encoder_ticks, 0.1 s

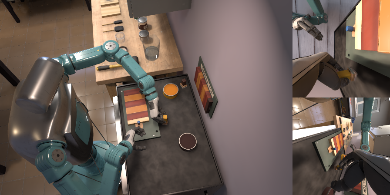R joints 42 49 -18 136 72 -78 -44, 439 -179 1097, 64 0 -77, 0 100 0, 52, tips 15 13 124, 21 80 125, 4 81 125. L joints 93 21 -94 83 101 -33 -72, 571 -49 1024, 60 -24 -76, 37 93 0, 10, tips 16 -29 124, 15 -62 125, 7 -45 63. Torso joints 334. Base. Camera 465 -576 2126, 2 52 -85, 98 -16 -7
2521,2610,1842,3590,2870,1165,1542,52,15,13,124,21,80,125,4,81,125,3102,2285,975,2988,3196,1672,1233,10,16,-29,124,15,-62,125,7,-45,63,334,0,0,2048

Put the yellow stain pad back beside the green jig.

2523,2610,1842,3591,2870,1164,1543,52,15,12,124,21,80,125,4,81,125,3121,2258,931,2980,3127,1717,1352,0,18,-46,119,18,-45,119,7,-45,63,334,0,0,2048
